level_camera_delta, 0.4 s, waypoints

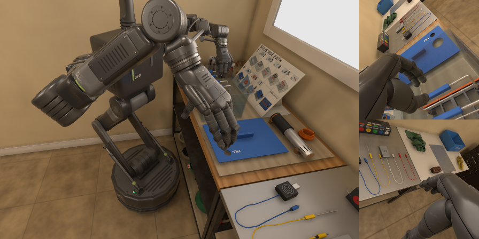R 70 291 313, 0 100 0, 78 0 -62, 96, tips 15 -12 123, 21 106 124, 4 106 125, -13 107 122, -28 104 102. L 234 501 947, 2 100 -8, -22 8 97, 20, tips 15 -29 125, 25 -64 126, 7 -64 126, -10 -42 58, -22 -40 52. Base. Camera 719, 2 66 75, 100 -4 0

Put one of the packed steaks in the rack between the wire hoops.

R501500500500500500500 L506457512508502502503t500501500i500498500m500499500r500502507l501502506 B500500500
